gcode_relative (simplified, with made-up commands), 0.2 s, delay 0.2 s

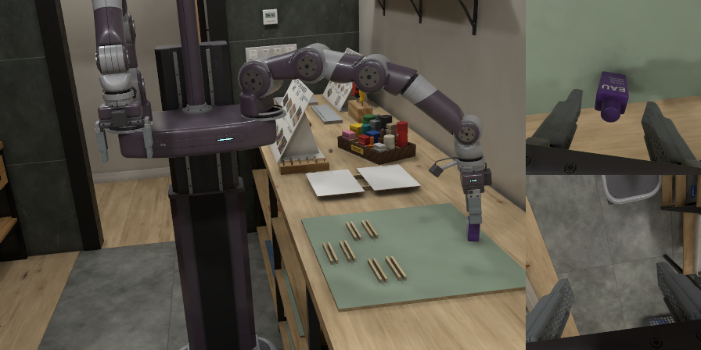R 307 -165 316, 0 0 -100, 0 100 0, 94. L 348 690 82, 4 11 -99, -94 34 0, 68. Base. Camera 1611 42 705, -94 8 -34, 11 99 -7

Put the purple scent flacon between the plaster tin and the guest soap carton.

T2 G91 G1 X0.0 Y0.0 Z0.0 A-0.1 B0.1 C0.0 S26.3
